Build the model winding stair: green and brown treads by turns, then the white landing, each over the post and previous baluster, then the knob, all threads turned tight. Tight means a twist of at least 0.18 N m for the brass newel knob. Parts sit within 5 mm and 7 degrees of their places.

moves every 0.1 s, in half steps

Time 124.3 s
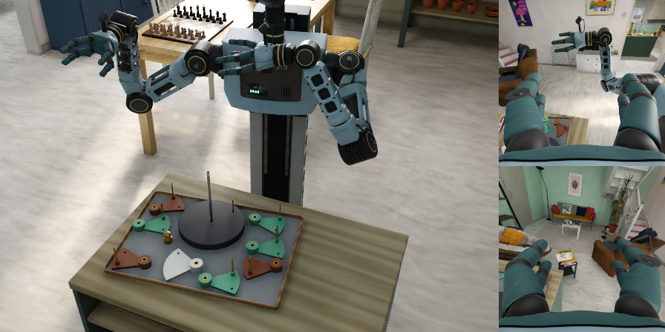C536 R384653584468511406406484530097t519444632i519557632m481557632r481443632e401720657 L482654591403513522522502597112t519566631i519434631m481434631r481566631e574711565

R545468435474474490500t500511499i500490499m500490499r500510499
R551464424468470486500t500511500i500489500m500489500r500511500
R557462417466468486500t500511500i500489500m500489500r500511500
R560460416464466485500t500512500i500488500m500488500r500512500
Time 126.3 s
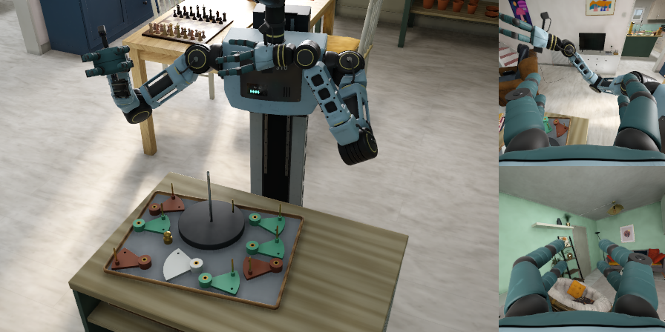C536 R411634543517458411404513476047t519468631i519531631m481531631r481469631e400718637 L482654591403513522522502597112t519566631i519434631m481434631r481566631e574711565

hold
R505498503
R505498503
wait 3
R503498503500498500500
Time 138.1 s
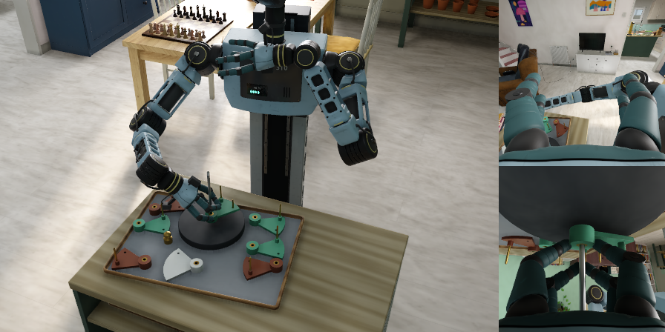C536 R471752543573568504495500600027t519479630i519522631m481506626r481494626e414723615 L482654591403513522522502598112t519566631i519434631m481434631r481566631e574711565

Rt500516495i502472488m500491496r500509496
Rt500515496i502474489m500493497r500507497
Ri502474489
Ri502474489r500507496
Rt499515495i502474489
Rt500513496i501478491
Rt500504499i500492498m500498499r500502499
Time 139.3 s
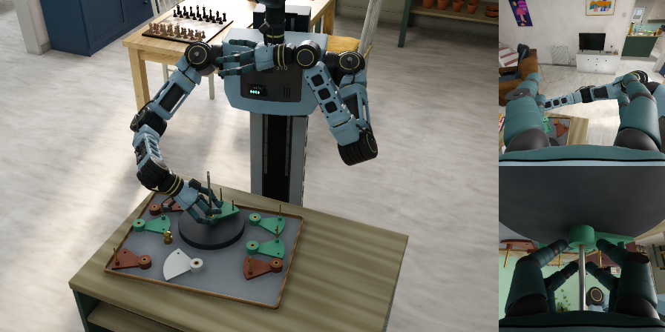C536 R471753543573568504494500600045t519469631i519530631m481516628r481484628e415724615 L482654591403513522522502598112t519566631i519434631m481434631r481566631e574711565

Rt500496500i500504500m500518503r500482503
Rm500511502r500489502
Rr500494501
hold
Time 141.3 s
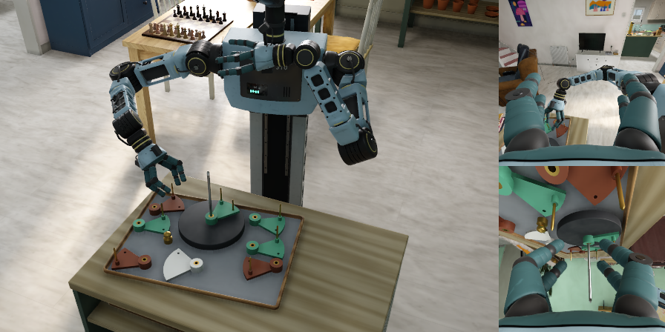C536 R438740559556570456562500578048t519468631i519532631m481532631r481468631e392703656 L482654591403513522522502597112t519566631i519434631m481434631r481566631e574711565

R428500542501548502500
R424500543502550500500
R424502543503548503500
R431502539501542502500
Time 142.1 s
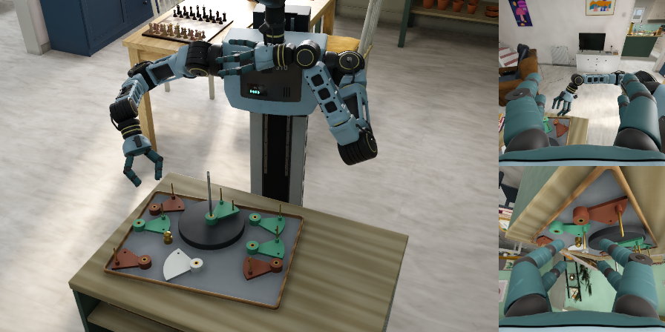C536 R419741568535571438587500549048t519468631i519532631m481532631r481468631e402712677 L482654591403513522522502597112t519566631i519434631m481434631r481566631e574711565

hold
hold
hold
R508504494
R513512481
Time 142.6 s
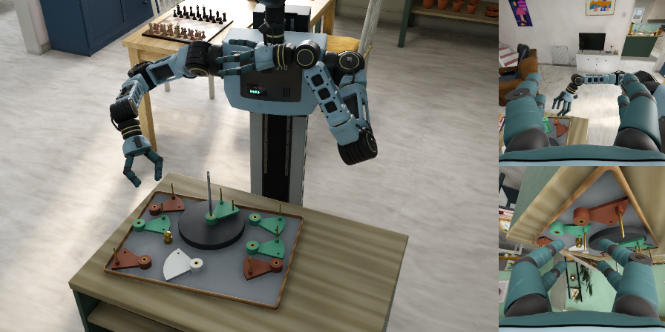C536 R419742567534571438588500548048t519468631i519532631m481532631r481468631e402712677 L482654591403513522522502597112t519566631i519434631m481434631r481566631e574711565

R523526462
R528540451
R528556453e469474451
R521564466e477480459
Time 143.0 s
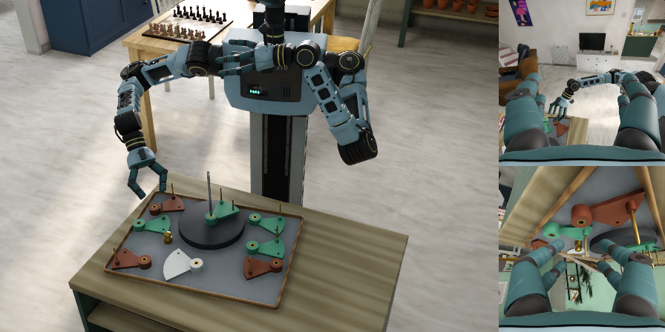C536 R423748560534571438588500548048t519468631i519532631m481532631r481468631e397709671 L482654591403513522522502598112t519566631i519434631m481434631r481566631e574711565

R513564481
R508558494t500506500i500494500m500494500r500506500
R504546499t500512500i500488500m500488500r500512500
R503532503t500512500i500488500m500488500
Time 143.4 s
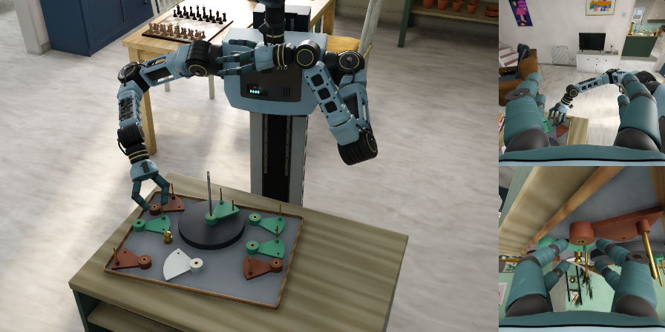C536 R424759558534571438588500548034t519476631i519525631m481525631r481475631e396709667 L482654591403513522522502598112t519566631i519434631m481434631r481566631e574711565

Rt500503499i500495499m500495499r500505499
Rt500512496i500480493m500480493r500519493
Rt500524489i500463480m500465481r500535481
Rt500531484i500455470m500459472r500541472
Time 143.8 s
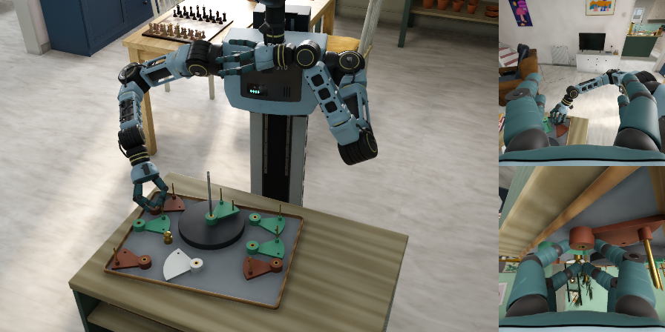C536 R424760558534571438588500548026t519479630i519521630m481505625r481495624e396709667 L482654591403513522522502598112t519566631i519434631m481434631r481566631e574711565

Rm500473480r500528480
R502500500t500532483i500454468m500473480r500527480
Rt500532484r500527481
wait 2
R502490500
R502476500
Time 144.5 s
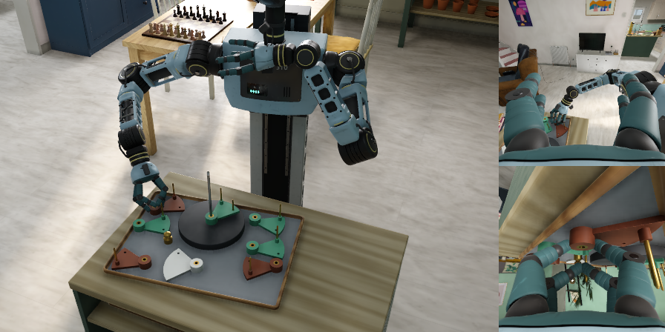C536 R424760558534571438588500548026t519480629i519521630m481505625r481495625e396709667 L482654591403513522522502597112t519566631i519434631m481434631r481566631e574711565

R502450500500498502500
R503426503500494502500
R508402500500486500500
R517386496500478500500
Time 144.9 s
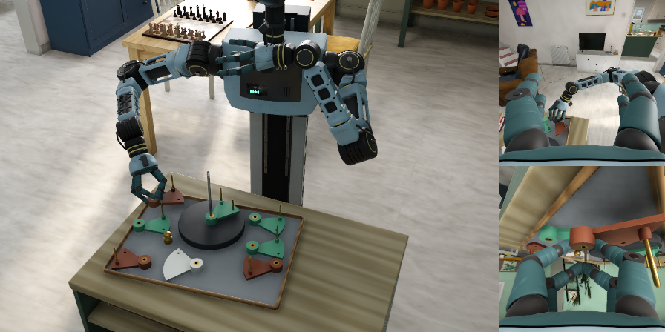C536 R425750558535571439586500551026t519480629i519521630m481505625r481495625e395706667 L482654591403513522522502597112t519566631i519434631m481434631r481566631e574711565

R533378490500470500500
R549380483500464500500
R559396479498464500500e465392442
R558412481498468500500e471326440
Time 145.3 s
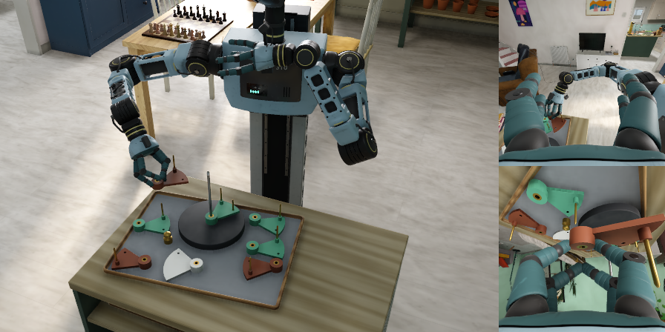C536 R431731555546571447576500565026t519480629i519521630m481505625r481495625e390696659 L481654591403513522522502598112t519566631i519434631m481434631r481566631e574711565

R556424483500474500500e490300440
R561422478500476500500e508316434
R575418471500472500500
R593416465499466498500
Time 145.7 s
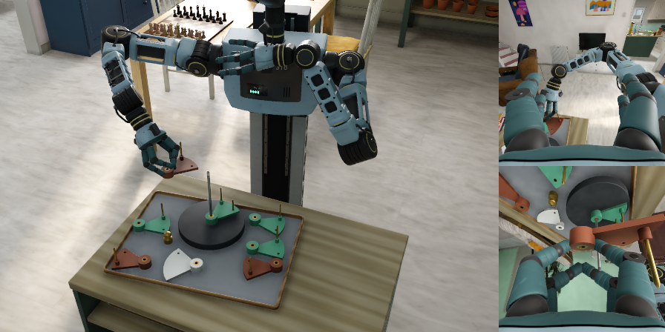C536 R441718552553572455565500576026t519480629i519521630m481505625r481495625e390666649 L482654591403513522522502598112t519566631i519434631m481434631r481566631e574711565

R602420461499462498500
R611432459499460498500e535448399
R613446459500456498500e534474393
R603466465500454498500e534492395
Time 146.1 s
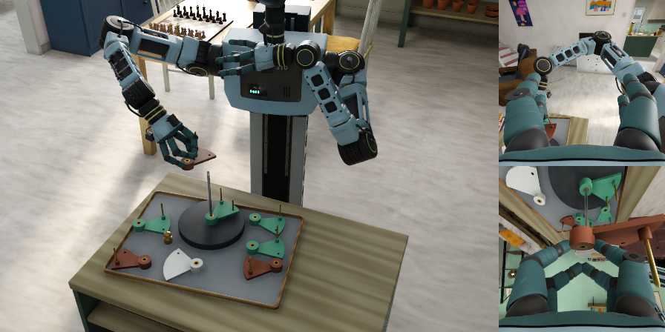C536 R458707546561572468547500588026t519480629i519521630m481505625r481495625e396655634 L482654591403513522522502598112t519566631i519434631m481434631r481566631e574711565

R588482470499452498500
R562492480499452498500
R540496489499454498500e523524431
R521498497499458498500
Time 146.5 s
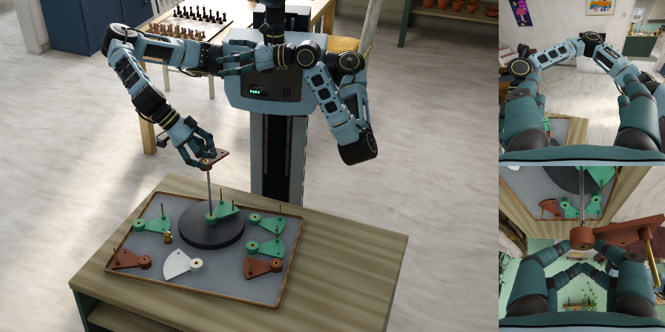C536 R470705542568572486521499598026t519480629i519521630m481505625r481495625e401656619 L482654591403513522522502598112t519566631i519434631m481434631r481566631e574711565

R510498500499464498500
R504500501499472498500
R501498502500480500500
R501500502500490500500
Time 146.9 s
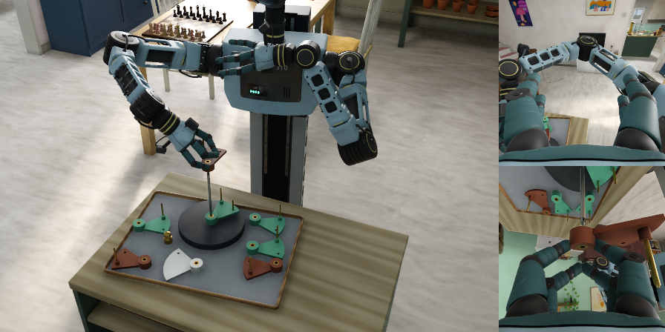C536 R471705542570571498503500600026t519480629i519521630m481505625r481495625e403659614 L482654591403513522522502598112t519566631i519434631m481434631r481566631e574711565

hold
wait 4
R500498502
hold
hold
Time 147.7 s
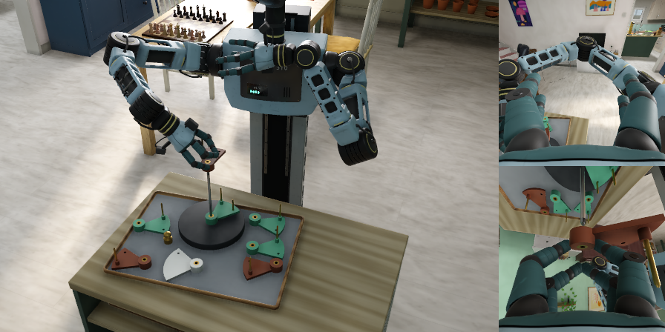C536 R471705542571571499502500600026t519480629i519521630m481505625r481495625e403659614 L482654591403513522522502597112t519566631i519434631m481434631r481566631e574711565

hold
hold
Re499508496
Re495522495
Re491532494
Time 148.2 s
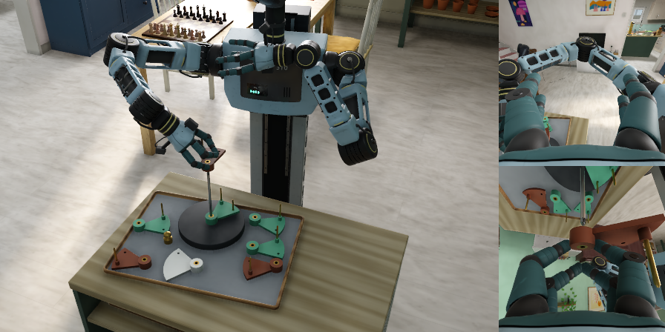C536 R471705542571571499501500600026t519480629i519521630m481505625r481495625e403660613 L482654591403513522522502597112t519566631i519434631m481434631r481566631e574711565

hold
hold
hold
hold
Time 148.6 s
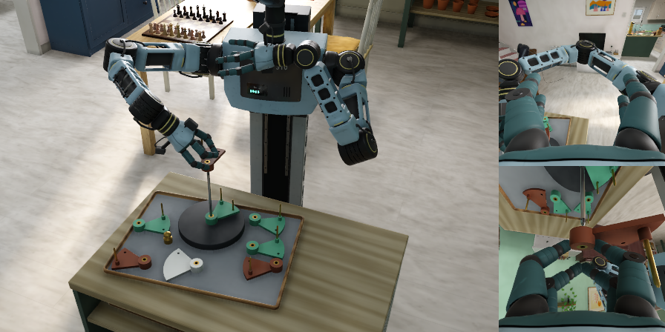C536 R470705542571571499502500600026t519480629i519521630m481505625r481495625e401663613 L482654591403513522522502597112t519566631i519434631m481434631r481566631e574711565

hold
R502500500 L501494502
R501502502e501496496 L501486502e500488500
Re501484494 L503474503e502476500
Re501472494 L503466503e502468500
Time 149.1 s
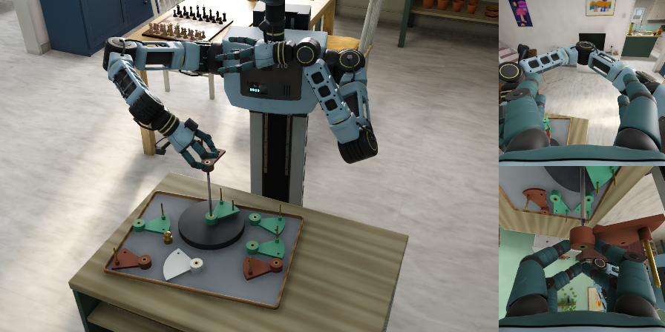C536 R471705542571571499501500600026t519480629i519521630m481505625r481495625e401662613 L482651591403513522522502597112t519566631i519434631m481434631r481566631e573709565

Rt500531485i500453467r500527480e503464495 L503460503e501462502
R503498503e504462493 L501460502e501462502
Re504464493 L501462502e501464502
R501496502 L501472502e502474500
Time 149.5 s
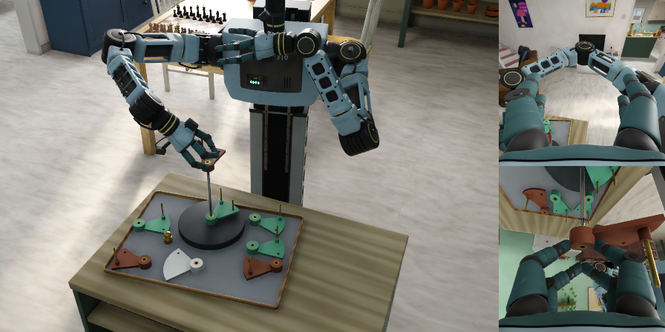C536 R471705542571571499501500600026t519480629i519521630m481505625r481495625e401656613 L482645591403513522522502597112t519566631i519434631m481434631r481566631e574702565

R501498502 L503482503
hold
hold
hold
hold
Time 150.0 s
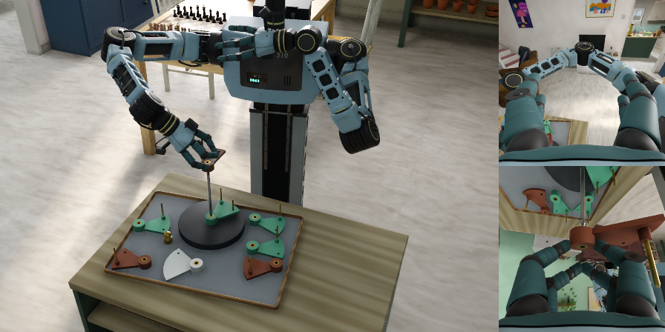C536 R471705542571571499502500600026t519480629i519521630m481505625r481495625e402655612 L482643591403513522522502597112t519566631i519434631m481434631r481566631e574700565

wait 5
L501500502
R501496502 L501506502
Re504506499 L501516502e500518502
Re504514499 L503526503e500528502
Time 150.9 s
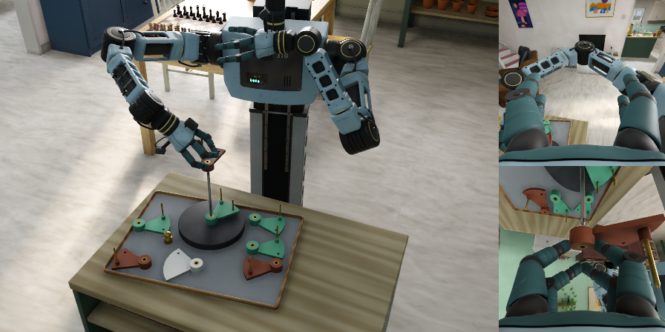C536 R471705542571571499502500600026t519480629i519521630m481505625r481495625e402655613 L482645591403513522522502597112t519566631i519434631m481434631r481566631e574701565

Re504524499 L504534501e498538500
R502496500e504528501 L502540500e500542500
Re506532501 L501546502e500548500
Re506534501 L501548502e500550500
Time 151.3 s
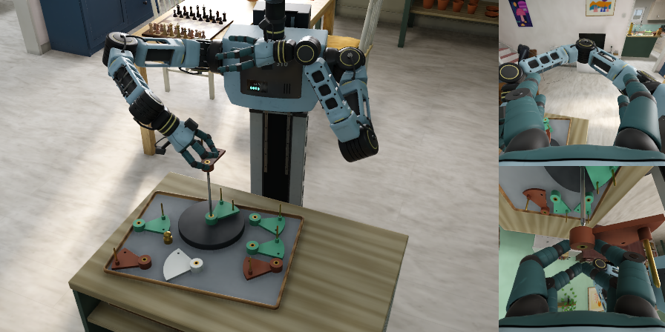C536 R471705542570571499502500600026t519480629i519521630m481505625r481495625e402659613 L482652591403513522522502597112t519566631i519434631m481434631r481566631e574708565

Re506534499 L503548503e500550500
Re506532499 L503544503e500546500
Re506528499 L501538502e500542500
R503500503e504524499 L501532502e500534500
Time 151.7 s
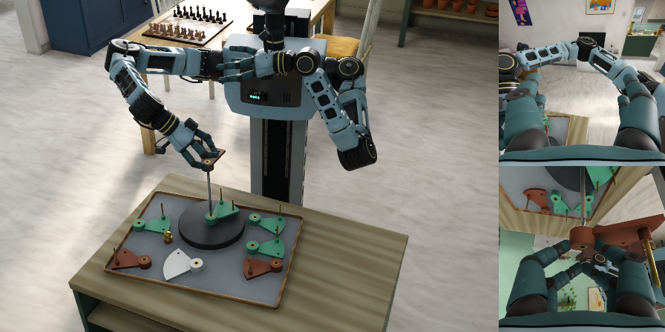C536 R471705542570571499502500600026t519480629i519521630m481505625r481495625e403664614 L482659591403513522522502597112t519566631i519434631m481434631r481566631e574716565

Re505516497 L501522502e500524500
hold
hold
R501500502
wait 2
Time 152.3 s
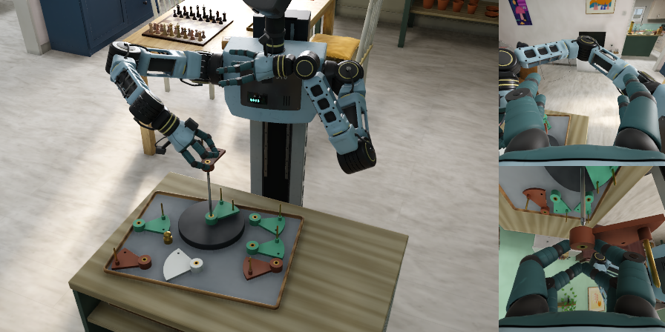C536 R471705542571571499502500600026t519480629i519521630m481505625r481495625e403666614 L482661591403513522522502597112t519566631i519434631m481434631r481566631e574718565

hold
Re497516495
Re494528492
hold
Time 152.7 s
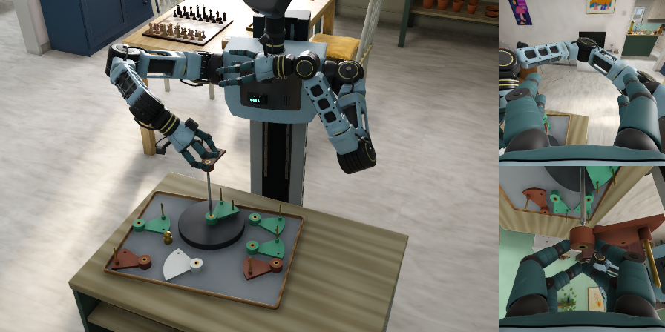C536 R471705542570571499501500600026t519480629i519521630m481505625r481495625e402668614 L482661591403513522522502598112t519566631i519434631m481434631r481566631e574718565

hold
hold
L503500503
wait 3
R501500502 L501494502
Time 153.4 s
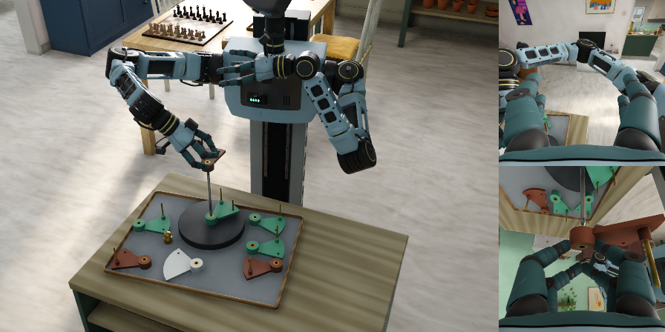C536 R471705542571571499502500600026t519480629i519521630m481505625r481495625e402669613 L482662591403513522522502597112t519566631i519434631m481434631r481566631e574718565

Re501494496 L501486502e500488500
Re499488496 L501476502e500478500
Re499478496 L501466502e501470502
Re499470496 L503460503e501462502
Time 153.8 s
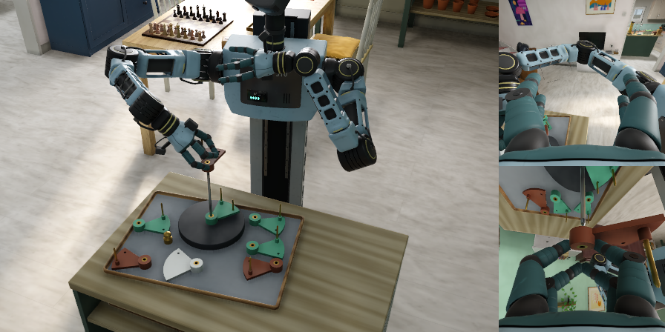C536 R471705542571571499502500600026t519480629i519521630m481505625r481495625e402668613 L482659591403513522522502597112t519566631i519434631m481434631r481566631e574715565

Re501462496 L503454503e501456502
Re501456496 L503452503e502454500
Re501454494 L501450502e502452500
Re503454495 L501452502e500454500
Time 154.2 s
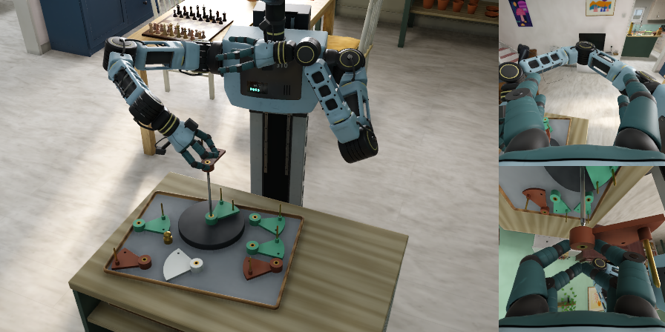C536 R471705542571571499501500600026t519480629i519521630m481505625r481495625e401661613 L482652591403513522522502597112t519566631i519434631m481434631r481566631e574708565

Re504458493 L501456502e500458502
R501498502t500530486i500453466e504466493 L501464502e500466502
Re503476495 L503472503e501476502
hold
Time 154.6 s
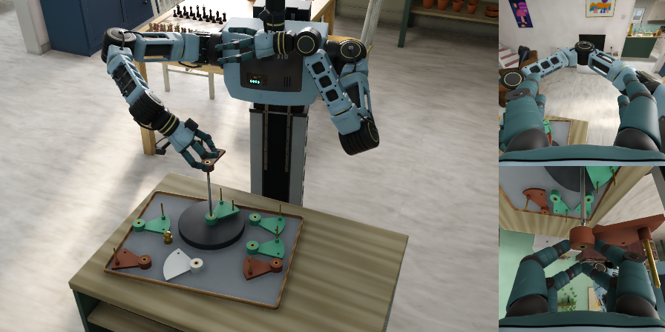C536 R471705542571571499501500600026t519480630i519521630m481505625r481495625e402655612 L482645591403513522522502597112t519566631i519434631m481434631r481566631e574701565

hold
L502496500
hold
hold
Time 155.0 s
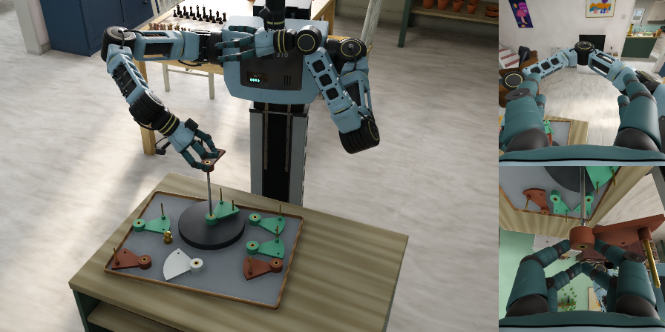C536 R471705542571571499502500600026t519479630i519521630m481505625r481495625e402654612 L482644591403513522522502597112t519566631i519434631m481434631r481566631e574700565

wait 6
L503500503
R501496502 L503504503
Re502508499 L503512503e500514500
Re504514499 L501522502e500524500
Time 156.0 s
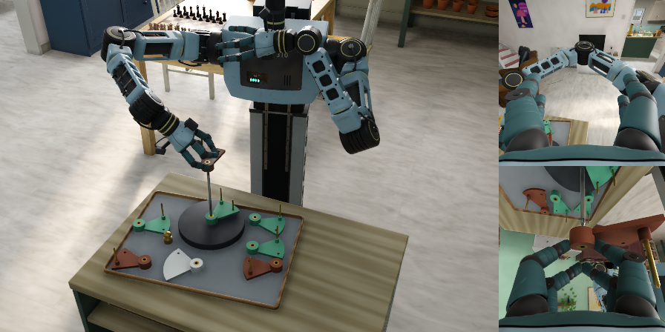C536 R471705542571571499502500600026t519479630i519521630m481505625r481495625e402654612 L482644591403513522522502597112t519566631i519434631m481434631r481566631e574701565

Re504522501 L501532502e498534500
Re504526501 L501540502e500542500
Re506532501 L501546502e500548500
Re506534501 L503548503e500550500
